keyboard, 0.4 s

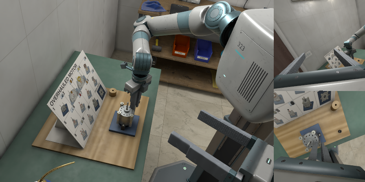R 97 835 794, 0 100 0, 68 0 74, 15. L 167 391 324, -76 7 65, 64 27 72, 128. Base. Camera 1783, 9 68 73, 99 -13 0

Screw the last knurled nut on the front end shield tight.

R> d1 e15 x5
